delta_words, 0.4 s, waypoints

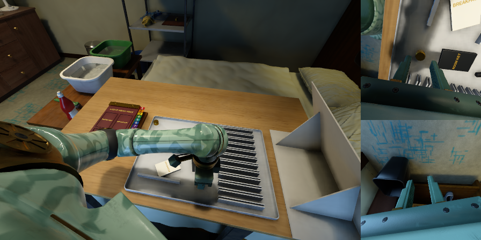R 313 905 -397, 38 91 -18, 4 18 98, 30. L 67 526 240, 1 100 0, 10 0 100, 40. Base. Head 39 46. Camera 1360, 0 72 70, 100 0 0

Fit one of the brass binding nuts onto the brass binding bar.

R right 0 L left 2 down 31 near 1 cw 1 B500500500 E499500
